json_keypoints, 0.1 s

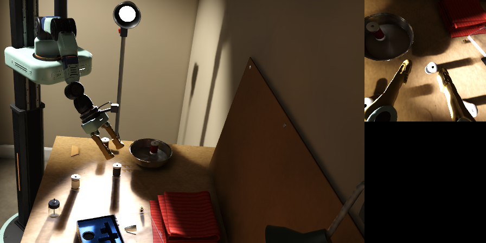R 519 -77 983, 61 24 -75, 36 -93 0, 56. Camera 1354 -883 1741, -52 71 -48, 76 64 14
{"arm": {"points": [444.9, -105.3, 1073.1, 505.0, -41.3, 982.9, 532.4, -111.8, 982.9]}}

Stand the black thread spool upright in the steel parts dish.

{"arm": {"points": [445.2, -122.8, 1074.7, 503.2, -61.9, 981.1, 528.8, -133.0, 981.3]}}
